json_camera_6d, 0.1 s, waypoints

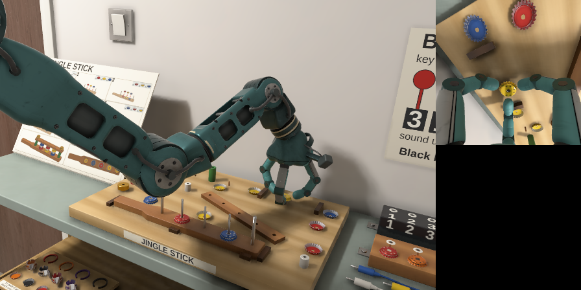R 146 119 832, -5 94 32, -99 -1 -14, 37, tips 0 -27 137, 23 13 136, -23 13 136. Base. Camera 414, 5 -94 -33
{"arm": {"position": [0.146, 0.119, 0.832], "rotation": [0.132, 0.327, -0.936, -0.990, -0.006, -0.142], "gripper": 0.037, "thumb": [0.000, -0.027, 0.137], "index": [0.023, 0.013, 0.136], "middle": [-0.023, 0.013, 0.136]}, "base": [0.000, 0.000, 0.000]}

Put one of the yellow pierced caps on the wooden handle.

{"arm": {"position": [0.146, 0.122, 0.833], "rotation": [0.130, 0.335, -0.933, -0.990, -0.003, -0.139], "gripper": 0.037, "thumb": [0.000, -0.027, 0.136], "index": [0.023, 0.013, 0.136], "middle": [-0.023, 0.013, 0.136]}, "base": [0.000, 0.000, 0.000]}
